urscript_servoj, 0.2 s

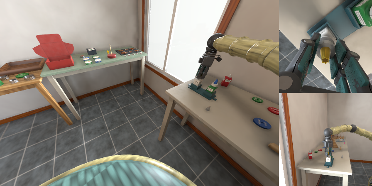R joints 114 -9 63 46 128 87 112, 887 220 972, -1 -2 -100, -90 -43 1, 29. Torso joints 471. Base. Camera 108 63 1329, 52 57 -64, 74 -68 0
servoj([1.9875, -0.1494, 1.0989, 0.8028, 2.2268, 1.5258, 1.9606])
rq_move(188)
set_torso([0.471])
set_base([0.000, 0.000, 0.0000])

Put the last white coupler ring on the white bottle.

servoj([2.0087, -0.1529, 1.0528, 0.8133, 2.2796, 1.4915, 2.4030])
rq_move(201)
set_base([0.000, 0.000, 0.0003])
